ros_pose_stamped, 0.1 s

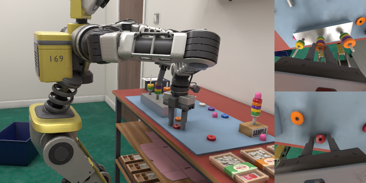R 344 -219 23, 0 0 -100, 35 -94 0, 44. L 395 13 134, -20 11 -97, -49 -87 0, 29. Base. Camera -208 -993 386, 43 87 -25, 90 -43 4
right_pose: {position: {x: 0.3445, y: -0.2192, z: 0.0225}, orientation: {x: 0.984, y: 0.178, z: -0.002, w: 0.001}}
right_gripper: {position: 0.0438}
left_pose: {position: {x: 0.3946, y: 0.0125, z: 0.1340}, orientation: {x: -0.962, y: 0.250, z: 0.109, w: 0.029}}
left_gripper: {position: 0.0290}
base: {forward: 0.0000, left: 0.0000, turn_left: 0.000}

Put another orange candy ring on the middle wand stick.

right_pose: {position: {x: 0.3444, y: -0.2193, z: 0.0224}, orientation: {x: 0.984, y: 0.178, z: -0.002, w: 0.001}}
right_gripper: {position: 0.0238}
left_gripper: {position: 0.0439}
